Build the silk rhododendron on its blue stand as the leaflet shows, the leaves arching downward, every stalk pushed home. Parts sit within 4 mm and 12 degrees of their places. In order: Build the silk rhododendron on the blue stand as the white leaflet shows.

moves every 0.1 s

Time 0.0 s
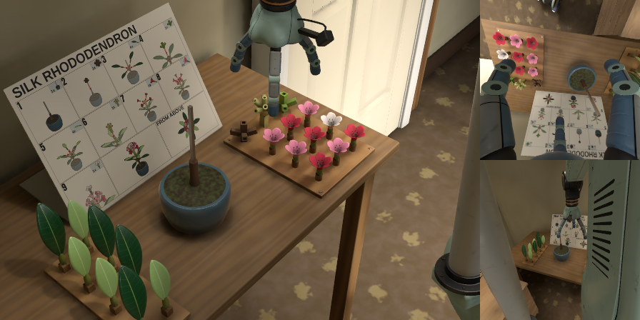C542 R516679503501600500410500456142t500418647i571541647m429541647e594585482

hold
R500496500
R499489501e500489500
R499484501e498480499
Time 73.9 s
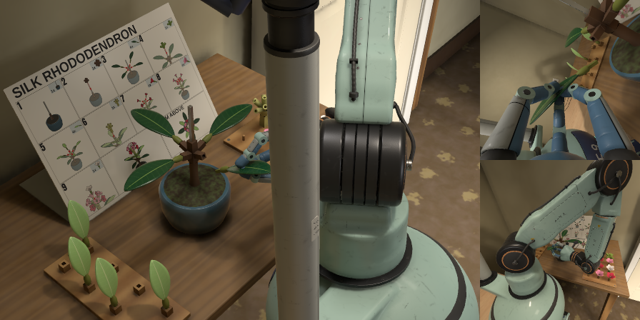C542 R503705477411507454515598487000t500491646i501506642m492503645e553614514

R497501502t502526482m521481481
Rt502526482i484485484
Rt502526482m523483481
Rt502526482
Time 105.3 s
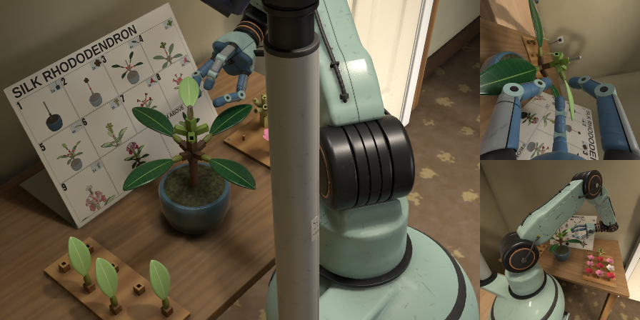C542 R486697520456519412428434522032t500476646i521512647m480512646e523622516

R519494512502499499500i499499500
R511490507506497498500t500503499i495497498m505497498
R504485501510496496500t500499500i499500500m500500501
R495478493514493495500t500503499i496498498m504498498
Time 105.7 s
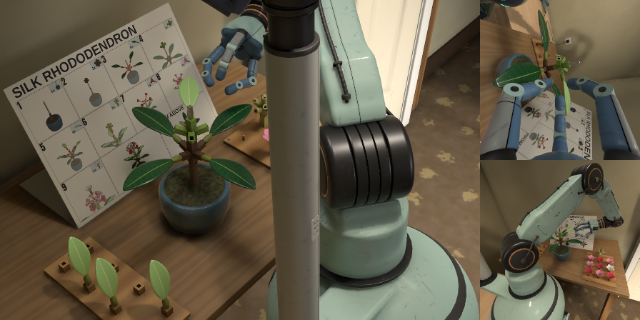C542 R492693523459528413425435514027t500477646i519511646m482511646e526617514

R486473486518491495500t500500501i501501501m498501501
R477471478521488495500t500500501
R471474471523485496500i502501501
R464481466523482499500
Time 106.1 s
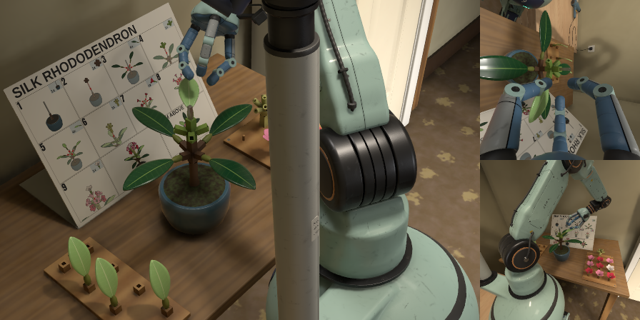C542 R483682515477556420421441482029t500477647i519511646m480511646e519598496

R460489462521481502500
R457500460518481504500
R456508459516481505500
R458515457513482505500
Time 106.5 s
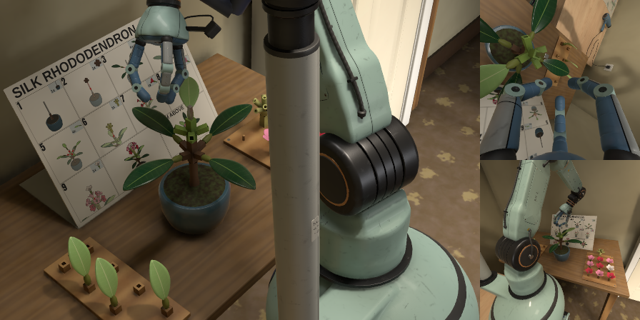C542 R466682498495576435435448445030t500477647i520512647m480511647e511588478

R461519454512484506500
R465524452511486506500
R470527450510486506500
R475530449510487507500
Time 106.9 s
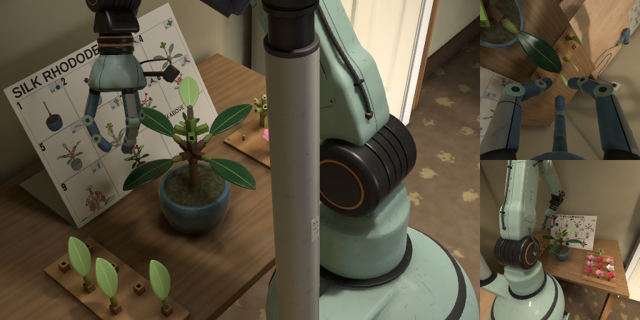C542 R449694475503587450457456421030t500477647i520512647m480511647e504586467

R480532447510489507500
R486534446510490507500
R491536447509491506500
R497535455507493505500
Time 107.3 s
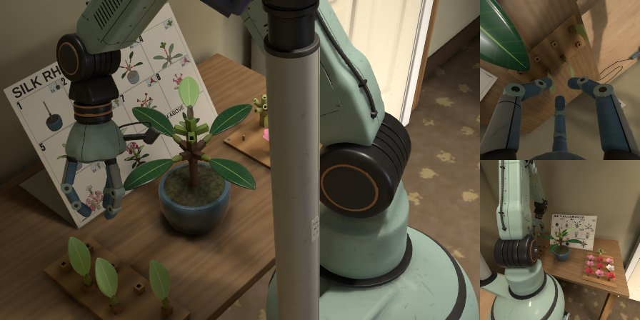C542 R444709452501593463474465410030t500477647i520512647m480511647e498585457

R500531465505495504500
R502522479503498503500
R502513491
R501506498
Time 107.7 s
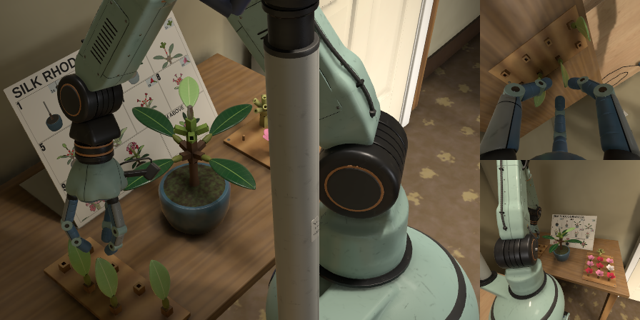C542 R445718444499594467478468408030t500477647i520512647m480511647e494587453

R501502500500500500500
hold
hold
hold
R501508496
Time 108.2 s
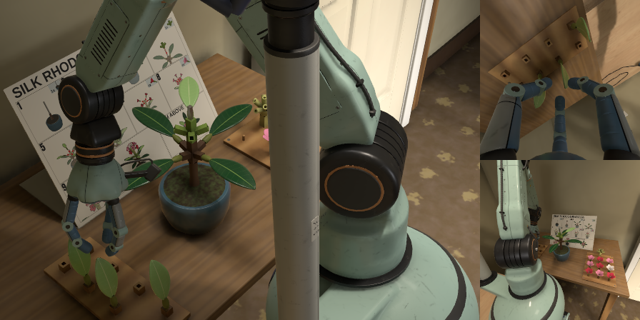C542 R445718444499594467479468408030t500477647i520512647m480511647e494587453

R502517492
R502523490
R502525489
R502522490
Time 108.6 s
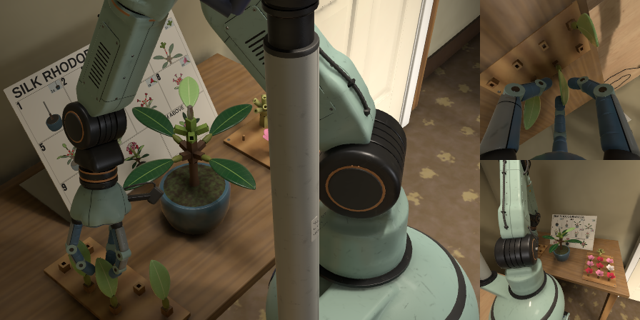C542 R446728440500594467479468408030t500477647i520512647m480511647e487591453

R502518492
R502514494
R502510495
R502505497
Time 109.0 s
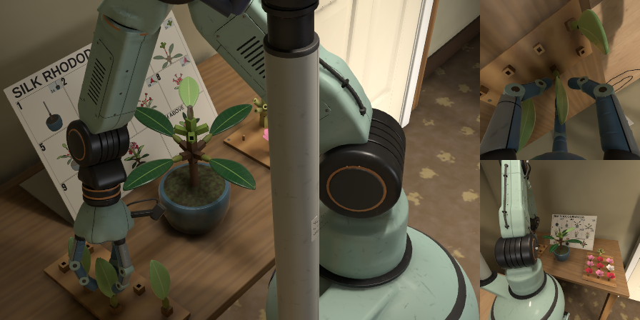C542 R446733437500594467479468408030t500477647i520512647m480511647e483595453

hold
R500500500
Rt500506500i496497500m504498500
hold
Rt500506500i496497500m505497500
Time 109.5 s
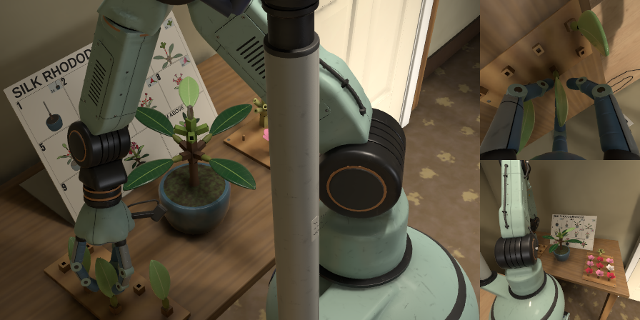C542 R447734437499594467479468408023t500481647i517510647m482510647e483595453

Rt500506500i496498500m505497500
Rt500506500i496498500m505497500
Rt500506500i495498500m505497500
Rt500506500i495498500m505497500
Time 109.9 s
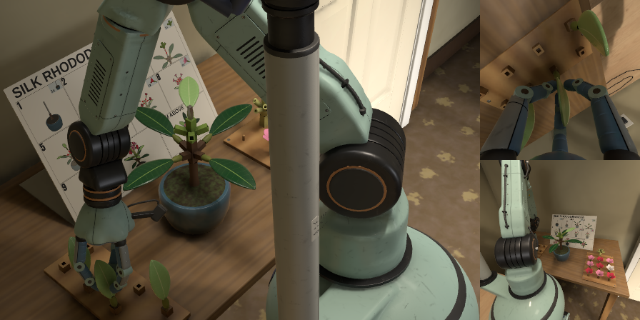C542 R447734437499594467479468408011t500489647i513507647m488507647e483595453

Rt500506500i495497500m505497500
Rt500506500i495497500m505497500
Rt500501499i500499499m506497499
Rt500506497i493495496m507496496
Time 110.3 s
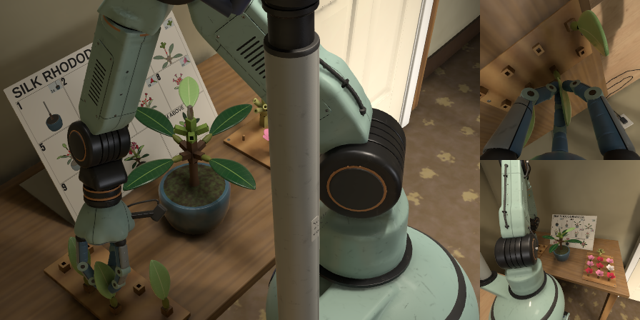C542 R447734437499594467479468408003t500493648i510507648m491505648e483595453

Rt500514491i482489487m516491488
Rt500521486i473485480m524486479
Rt500522485i472484478m526485478
hold
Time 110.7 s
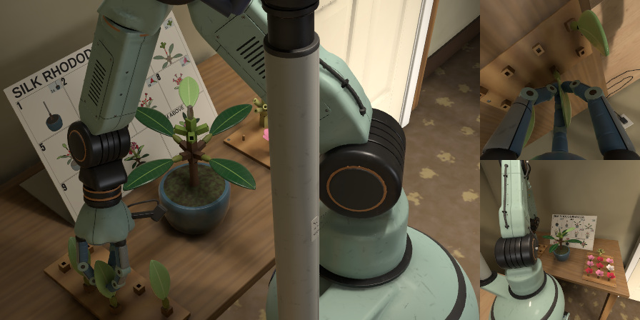C542 R447734437499594467479468408000t500495646i509506646m494503646e483595453

Rm525486479
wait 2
R499493500
R499485500500499500500
R500480501501497500500
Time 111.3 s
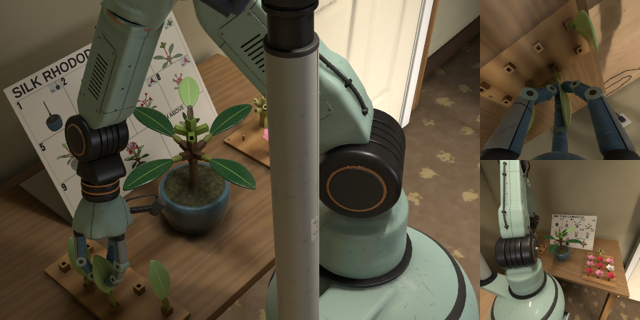C542 R447730437500595467480468407000t500495646i509506646m494503646e485593452

R502478501501494500500
R509474501503483500500
R518471502506472499500
R524473505509465497500
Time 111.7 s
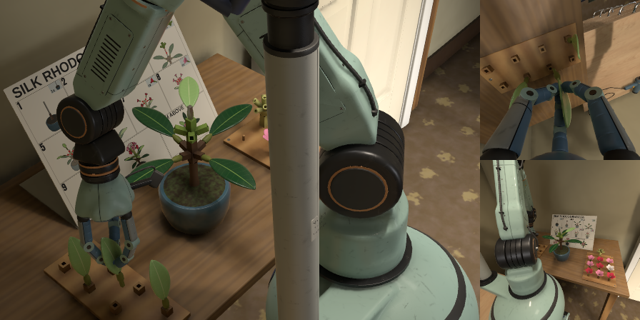C542 R452718438509596475508474404000t500495646i509506646m494503646e494586449

R526476509510461495500
R527480511511461493500
R527482512512462491500
R526485512512462489500
